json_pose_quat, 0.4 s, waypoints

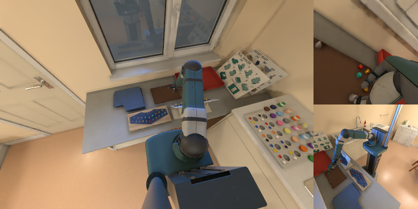R 662 -152 51, 0 0 -100, 96 -27 0, 10, tips 15 29 124, 15 64 125, 7 44 74. Base. Camera 6 161 933, 50 -9 -86, -19 -98 0
{"arm": {"position": [0.662, -0.152, 0.051], "rotation": [0.003, -0.798, -0.603, 0.000], "gripper": 0.010, "thumb": [0.015, 0.029, 0.124], "index": [0.015, 0.064, 0.125], "middle": [0.007, 0.044, 0.074]}, "base": [0.000, 0.000, 0.000]}

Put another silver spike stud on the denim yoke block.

{"arm": {"position": [0.660, -0.152, 0.023], "rotation": [0.001, -0.797, -0.604, -0.002], "thumb": [0.015, 0.031, 0.124], "index": [0.015, 0.062, 0.125]}}
